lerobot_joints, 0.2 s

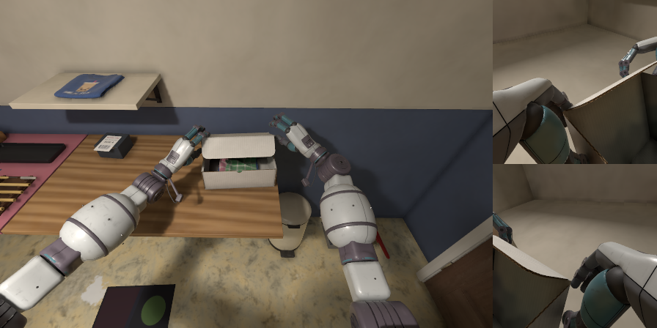R joints 40 10 -2 78 116 -43 -109, 875 -118 1013, 79 54 -29, 8 37 93, 44, tips 22 29 152, 29 91 154, 6 94 154. L joints 45 39 -42 84 28 26 5, 843 170 982, 86 -42 -28, -13 36 -92, 61, tips 21 -18 153, 30 -98 154, 6 -99 154. Torso joints 524. Base. Head 0 43. Camera 165 0 1504, 73 0 -68, 0 -100 0
{"right_j1.pos": 40.4, "right_j2.pos": 9.9, "right_j3.pos": -2.4, "right_j4.pos": 77.9, "right_j5.pos": 115.8, "right_j6.pos": -42.7, "right_j7.pos": -108.5, "right_grip.pos": 37, "right_thumb_x.pos": 22.0, "right_thumb_y.pos": 28.9, "right_thumb_z.pos": 152.0, "right_index_x.pos": 29.3, "right_index_y.pos": 91.4, "right_index_z.pos": 153.9, "right_middle_x.pos": 5.9, "right_middle_y.pos": 94.3, "right_middle_z.pos": 153.6, "left_j1.pos": 44.8, "left_j2.pos": 39.3, "left_j3.pos": -42.3, "left_j4.pos": 83.7, "left_j5.pos": 27.9, "left_j6.pos": 26.4, "left_j7.pos": 4.7, "left_grip.pos": 51, "left_thumb_x.pos": 21.5, "left_thumb_y.pos": -17.5, "left_thumb_z.pos": 153.1, "left_index_x.pos": 29.8, "left_index_y.pos": -98.3, "left_index_z.pos": 154.3, "left_middle_x.pos": 6.1, "left_middle_y.pos": -98.6, "left_middle_z.pos": 154.5, "t1.pos": 524.4, "forward.pos": 0.0, "left.pos": 0.0, "turn_left.pos": 0.0, "pan.pos": 0.0, "tilt.pos": 43.1}

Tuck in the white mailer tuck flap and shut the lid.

{"right_j1.pos": 40.9, "right_j2.pos": 13.9, "right_j3.pos": -7.4, "right_j4.pos": 82.9, "right_j5.pos": 110.1, "right_j6.pos": -33.4, "right_j7.pos": -97.0, "right_grip.pos": 44, "right_thumb_x.pos": 21.8, "right_thumb_y.pos": 21.3, "right_thumb_z.pos": 153.0, "right_index_x.pos": 30.3, "right_index_y.pos": 94.0, "right_index_z.pos": 154.4, "right_middle_x.pos": 6.0, "right_middle_y.pos": 94.4, "right_middle_z.pos": 154.2, "left_j1.pos": 44.7, "left_j2.pos": 39.3, "left_j3.pos": -42.2, "left_j4.pos": 83.9, "left_j5.pos": 27.9, "left_j6.pos": 26.4, "left_j7.pos": 4.6, "left_grip.pos": 51, "left_thumb_x.pos": 21.2, "left_thumb_y.pos": -17.3, "left_thumb_z.pos": 153.0, "left_index_x.pos": 29.8, "left_index_y.pos": -98.0, "left_index_z.pos": 154.2, "left_middle_x.pos": 6.1, "left_middle_y.pos": -98.7, "left_middle_z.pos": 154.4, "t1.pos": 524.2, "forward.pos": 0.0, "left.pos": -0.1, "turn_left.pos": 0.0, "pan.pos": -0.2, "tilt.pos": 43.1}
